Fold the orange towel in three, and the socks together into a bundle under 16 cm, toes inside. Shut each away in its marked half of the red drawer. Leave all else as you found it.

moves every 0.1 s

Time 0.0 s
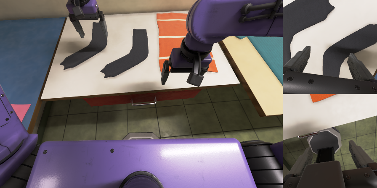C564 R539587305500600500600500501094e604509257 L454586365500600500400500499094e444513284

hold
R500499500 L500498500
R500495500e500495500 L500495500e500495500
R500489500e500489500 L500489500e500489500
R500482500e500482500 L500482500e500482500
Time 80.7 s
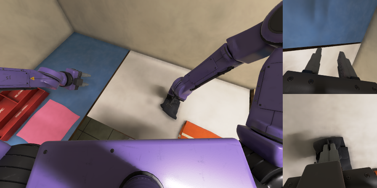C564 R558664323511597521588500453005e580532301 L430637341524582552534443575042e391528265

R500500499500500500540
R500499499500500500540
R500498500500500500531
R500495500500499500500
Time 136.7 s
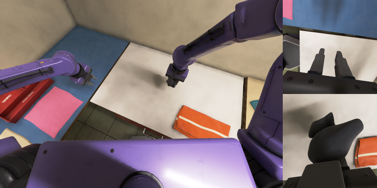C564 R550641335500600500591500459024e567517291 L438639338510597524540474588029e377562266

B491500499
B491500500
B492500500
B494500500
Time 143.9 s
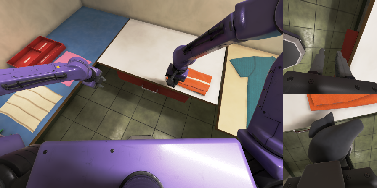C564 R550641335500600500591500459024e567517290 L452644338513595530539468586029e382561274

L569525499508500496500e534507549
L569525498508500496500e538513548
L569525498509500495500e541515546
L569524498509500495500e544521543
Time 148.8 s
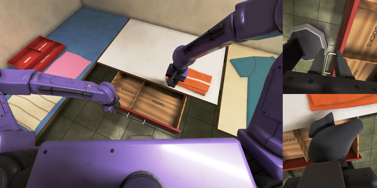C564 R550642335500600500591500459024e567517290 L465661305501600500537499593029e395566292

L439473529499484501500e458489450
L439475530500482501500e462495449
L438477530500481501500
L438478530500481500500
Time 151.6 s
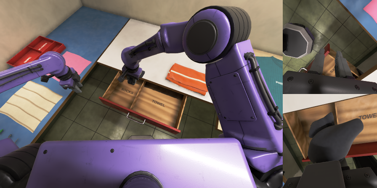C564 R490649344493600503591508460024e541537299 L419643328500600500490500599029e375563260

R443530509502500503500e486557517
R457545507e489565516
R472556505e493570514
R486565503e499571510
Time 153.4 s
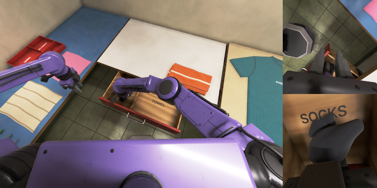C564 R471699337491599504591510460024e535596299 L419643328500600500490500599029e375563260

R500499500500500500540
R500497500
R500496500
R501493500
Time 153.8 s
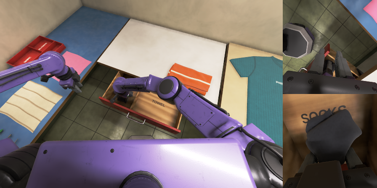C564 R471698337491599504591510460064e535595300 L419643328500600500490500599029e375563260

R501484499
R500471499
R500455500
R500442500e516451518
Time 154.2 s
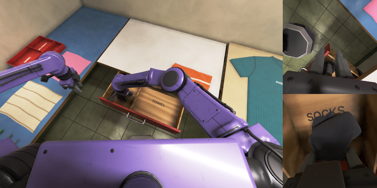C564 R471688337490599505591511460064e537587304 L419643328500600500490500599029e375563260

R502435500e520447516
R506433500500499500500e522447514
R514437499500495500500e527451512
R523444498500489499500 Le500503500
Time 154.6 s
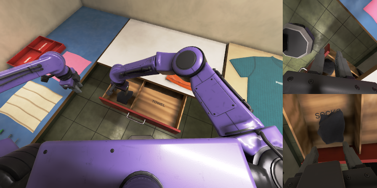C564 R474667337490599505592511463064e544570309 L419643328500600500490500599029e376563261

R532456498500479498500
R538467498500470497500
R545476498500463497500
R550482498500460497500
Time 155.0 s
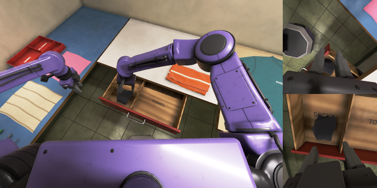C564 R486656336491600503599509494064e557559311 L419643328500600500490500599029e375564260

R555486498500459497500e554493502
R557488498501459497500e556496499
R557488498501459497500e555498496
R558489498501459496500e552498493
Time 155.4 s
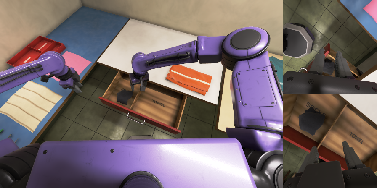C564 R504652336493600501592506539064e575557311 L419643328500600500490500599029e375564260

R558489498501459496500e550498490
R558489498501459496500e550500487
R558489498501459496500
R557489498500459496500
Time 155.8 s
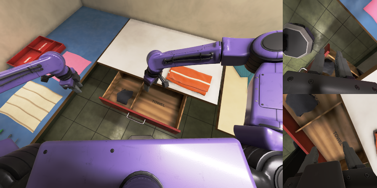C564 R523648335497600500565502576064e592557307 L419643328500600500490500599029e375564260

R553490498500462497500
R547491498500467497500e537503481
R532494499500478498500
R517497500500488498500
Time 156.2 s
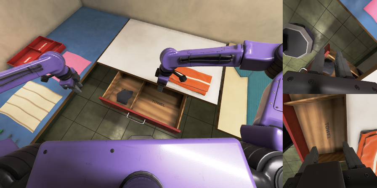C564 R536645334499600500535500594064e605557301 L419643328500600500490500599029e375564260

hold
hold
hold
R501500499500500500500
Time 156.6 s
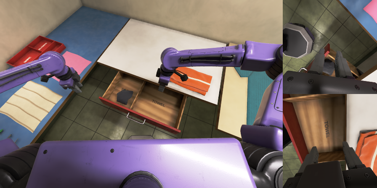C564 R537645334500600500533500594064e606557300 L419643328500600500490500599029e375564260

hold
hold
R500500500
B500500496
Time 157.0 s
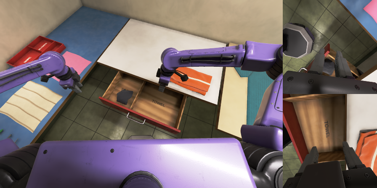C564 R537645334500600500533500594064e606557300 L419643328500600500490500599029e375564260

B500500483
B500500465
R502500500 L502499501 B500500449
L503499501 B500500438
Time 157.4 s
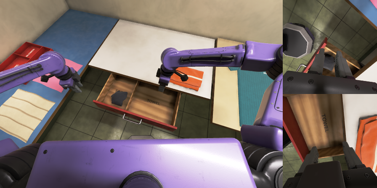C564 R537645334500600500533500594064e605557302 L419643328500600500490500599029e375564257

R503500500 B500500432
L501500500 B500500432
L500500500 B500500438
B500500450
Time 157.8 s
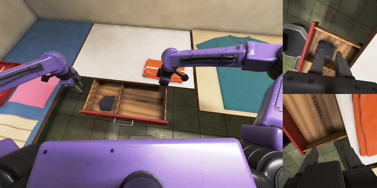C564 R538645334500600500533500594064e605557302 L419643329500600500490500599029e375564258

R499500500 B500500466
L499500499 B500500484
R498500500
L498500498
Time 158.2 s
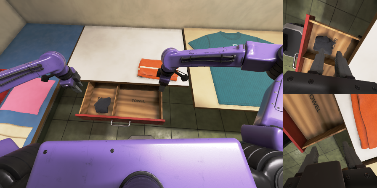C564 R537645334500600500533500594064e607557300 L419643328500600500490500599029e375564261

R498500500
hold
R500500500
hold
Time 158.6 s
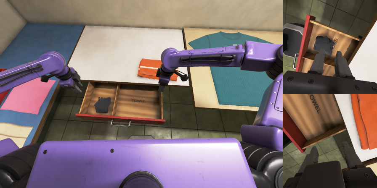C564 R537645334500600500533500594064e606557300 L419643328500600500490500599029e375564260

hold
R503502505501499500492 L514502507501501500527
R507504510 L530504514501502500500
R511506516502498500500 L549507523502504500500
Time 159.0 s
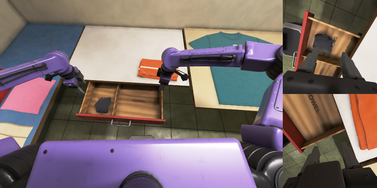C564 R539646336500600501532499595056e607557300 L424644331500600501491499600056e377563264

R514507519502497499500 L559508528502505500500
R515508521502496499500 L565509530503505500500e536491558
R515508521502496499500 L567509531503505499500
R514507521503496500500 L568509531503505499500
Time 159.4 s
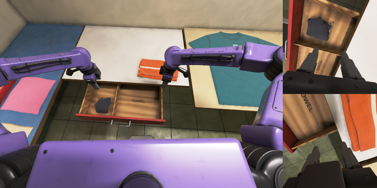C564 R543649343501600503528497596056e607559300 L444647340500600503497497600056e388559282

R514507521503497500500e505509498 L568509531503506499500
R515507521503497499500e502510500 L568509531503506499500
R515508521503497499500 L568509531503506499500
R515507521503496499500 L568509531503505499500e556510536
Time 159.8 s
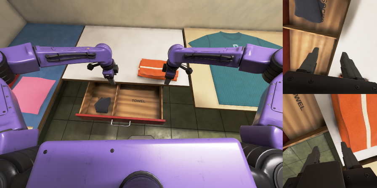C564 R548651350501600506525494597056e608562300 L466650351500600506504494600056e404559298

R514508521503496499500 L567509532503505499500e558514532
R514507521503496500500 L567509531504505500500e561518528
R514507521503497500500 L567509532504506500500e562518522
R514508520502497499500 L568509531504506499500e565521518
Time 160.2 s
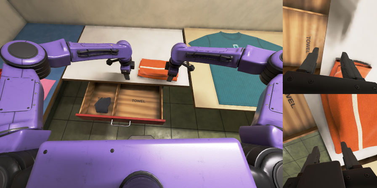C564 R552653357501600509521491597056e608564300 L488653361500600508510492599056e424564308

R513509519502497499500 L567510531503505499500e568524513
R512512518502496499500e499506501 L563513529503505499500e567528506
R511515517503497500500e498511502 L555517526503505499500e563532500
R509521513502498500500e497513503 L539522518
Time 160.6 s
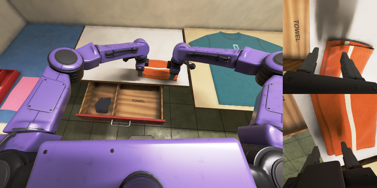C564 R556658363502599511517489598056e607567301 L508658370502599510515489598056e447573311

R506526509 L522527511
R503530504 L509530506
R501529502 L502529503
R500521501 L500521501501500500500
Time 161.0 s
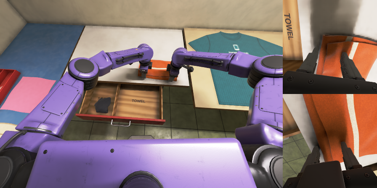C564 R558667364502599511516488598056e605572302 L512667372502599511516489598056e457581309

hold
hold
hold
hold
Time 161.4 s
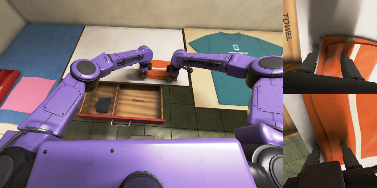C564 R558668365502599512516488598056e604573303 L512668372502599512516488598056e458583309

hold
R500501499500500500460 L500501500500500500490
R500501498500500500460 L499501499500500500490
R500501498500500500460 L499501498500500500490
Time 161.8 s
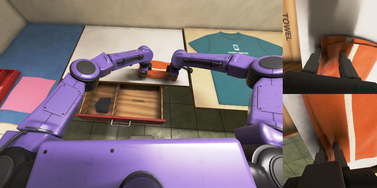C564 R557668365502599513516487598024e605573302 L512668372502599513516487598046e457583309

R500501497499500500490 L499501497500500500490
R500502497499500500492 L500502497499500500490
R500502497499500500492 L500502497499500500490
R500503497499500500494 L500502497499500500490
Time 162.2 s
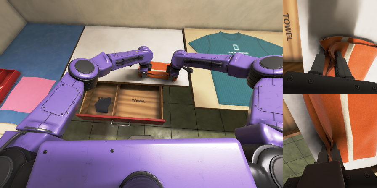C564 R557668364502599513516487598011e605572302 L512668371502599513516487598026e456582309

R500503497499500500494 L500502497499500500490
R500504496499500500494 L499502497499500500490
R500504496500500500494 L499502497499500500491
R500504496500500500495 L499502497499500500491
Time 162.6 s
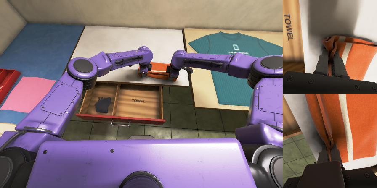C564 R557668363502599513516487598011e605572302 L512668371502599513516487598014e455581310

L499503497499500500493
R500504497 L499503497499500500493
R500504497 L499503497500500501493
R500504496 L499503497
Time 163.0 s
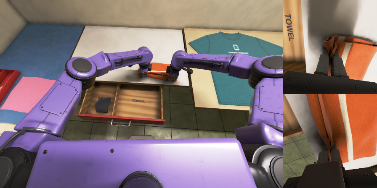C564 R557668363502599513516487598011e606572302 L512668370502599513516487598013e455581310

L499503497
R500504496 L499503497499500500500
hold
L500503498
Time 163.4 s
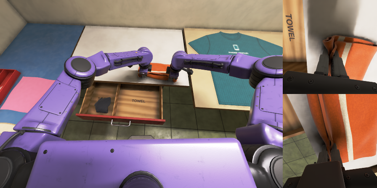C564 R557668362502599513516487598011e606572302 L512668369502599513516487598013e454580310

R501504498
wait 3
R500492495e504497498 L499492496
R499480491e509491495 L498480491
R493467487500499499500 L492467485500499500500
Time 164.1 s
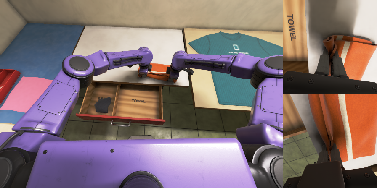C564 R557666360502599512516488598010e607571300 L512666368502599512516487598011e452578310

R486458483501498499500e506484496 L485459479501498500494e464463504
R476455479502496499500e505476495 L475455473502496500494e453458500
R468455476503495500500e501476497 L467454468502495500495
R462458474503494500500e496476500 L460457465503494500500
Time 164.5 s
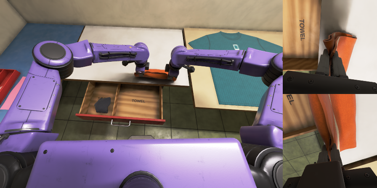C564 R552654355502599514514486598010e610563299 L507654361502599514514485598011e439565311

R458464473503494500500 L456463464502494500500
R452476471 L450475465
R448488471 L446488467500497500500e446480478
R449499474 L449499472e451491479
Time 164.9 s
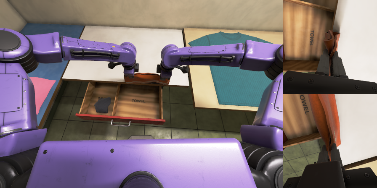C564 R535643345501599517508483598010e604557301 L490643349502598518508482598011e421553305

R457505479 L457505477e459498481
R472505487500499500500 L472504486
L486503493500500501500
hold
